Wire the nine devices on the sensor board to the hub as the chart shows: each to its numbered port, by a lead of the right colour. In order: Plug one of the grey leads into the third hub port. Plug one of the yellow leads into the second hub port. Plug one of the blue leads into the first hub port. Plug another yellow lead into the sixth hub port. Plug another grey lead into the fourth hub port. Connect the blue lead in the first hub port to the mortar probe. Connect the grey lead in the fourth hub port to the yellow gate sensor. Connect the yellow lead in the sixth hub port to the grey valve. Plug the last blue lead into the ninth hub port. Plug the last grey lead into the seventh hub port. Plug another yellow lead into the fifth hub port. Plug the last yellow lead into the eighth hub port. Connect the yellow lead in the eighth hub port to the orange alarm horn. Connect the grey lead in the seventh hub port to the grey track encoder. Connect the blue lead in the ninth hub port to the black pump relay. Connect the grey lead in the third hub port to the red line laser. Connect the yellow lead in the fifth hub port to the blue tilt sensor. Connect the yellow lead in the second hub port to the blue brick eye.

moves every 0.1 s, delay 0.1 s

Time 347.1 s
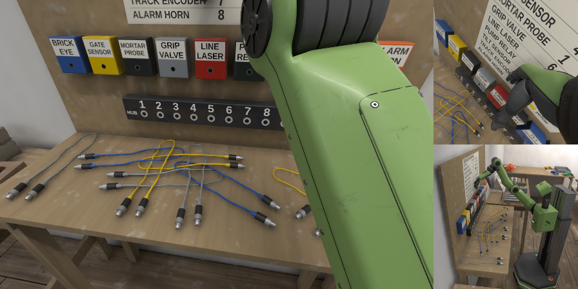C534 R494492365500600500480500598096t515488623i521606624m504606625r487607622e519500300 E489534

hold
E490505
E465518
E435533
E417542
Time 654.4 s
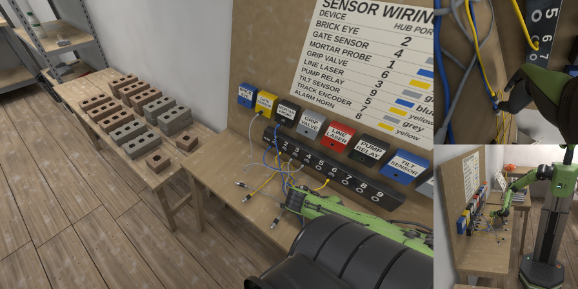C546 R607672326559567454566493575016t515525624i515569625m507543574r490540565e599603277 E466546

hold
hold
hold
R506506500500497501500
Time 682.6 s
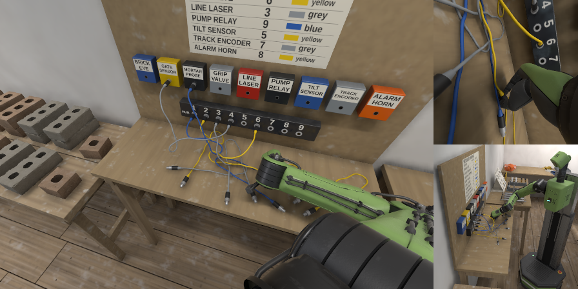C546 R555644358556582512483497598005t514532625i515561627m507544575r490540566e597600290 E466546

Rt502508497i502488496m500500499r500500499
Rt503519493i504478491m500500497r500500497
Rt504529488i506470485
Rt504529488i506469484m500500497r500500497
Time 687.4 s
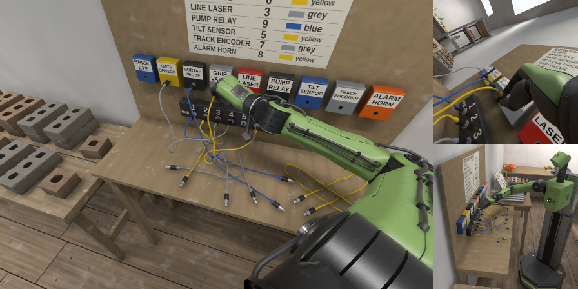C546 R499585390460555574439424523003t514534624i516558626m507545562r490543555e595584308 E466546

Ri503482493
hold
hold
hold
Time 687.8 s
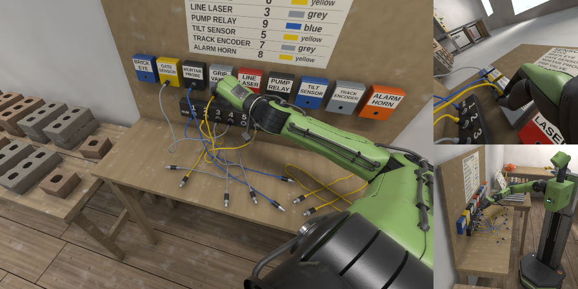C546 R499586390460555574439424524003t517533625i516558626m507545562r490544555e594584308 E466546

hold
Rt502519493r500499500
hold
hold
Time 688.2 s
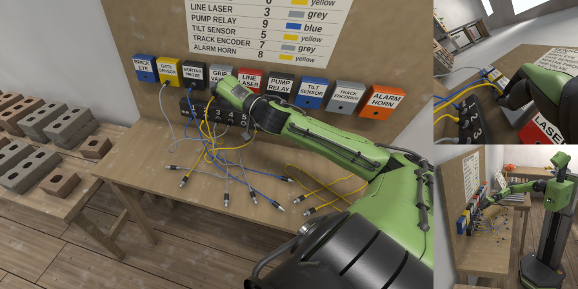C546 R499586390460555574439424524003t517533625i516558626m507545562r490543555e594584308 E466546

hold
Rt501519493m500500501
hold
R500500501501497500500
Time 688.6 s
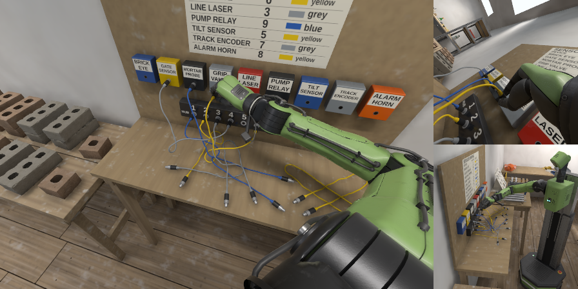C546 R499586390460555574439424524003t516533624i516558626m507545562r490543555e594584308 E466546

R502500504503494499500
R503501505505492498500
R504501505505491498500
R504501504504494499500t503523492i504479491
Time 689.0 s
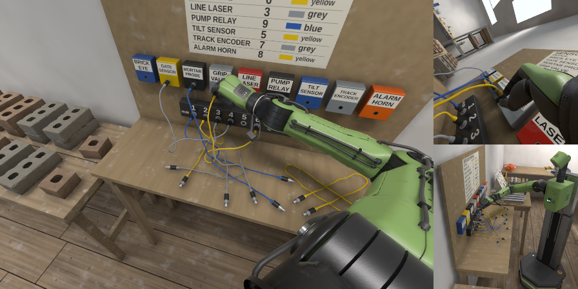C546 R500586391455552573436425514003t515533624i516558626m507545563r490543555e595582308 E466546

R502500503t503520493i503481493m500500499
R501500502500500501500t503522492i499478491
R500500501500500501500t507516495i492481492
Rt510516495i498480492
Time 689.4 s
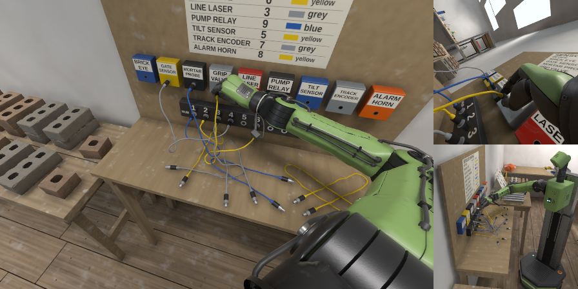C546 R501586393452550572436424510001t511536623i520559627m507545562r490543555e595582309 E466546

Ri502480492
Ri503482493m500500501
hold
Rt503519493
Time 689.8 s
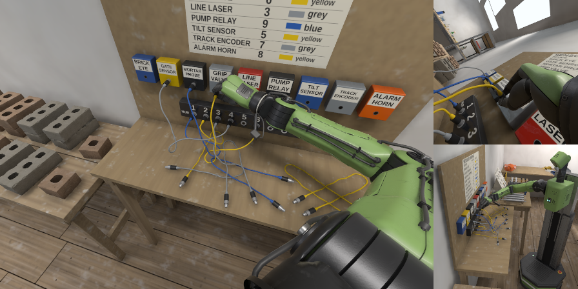C546 R501586393452550572436424509003t517533625i516558626m507545562r490543555e595582308 E466546

hold
hold
hold
Rt501519493
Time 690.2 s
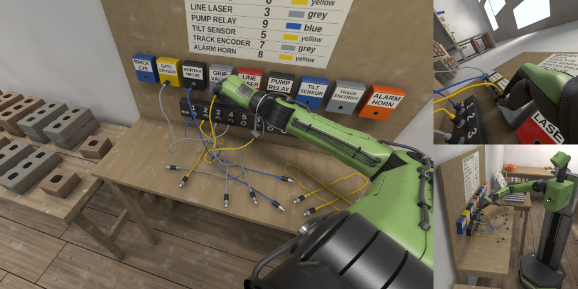C546 R501586393452550572436424509003t517533625i516558626m507545563r490543555e595582308 E466546

hold
hold
hold
hold
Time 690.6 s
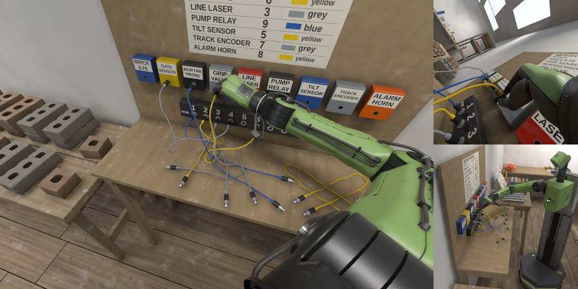C546 R501586393452550572436424509003t516533625i516558626m507545563r490543555e595582308 E466546

hold
hold
R500499500500499501500t501519493
R501499501500498502500
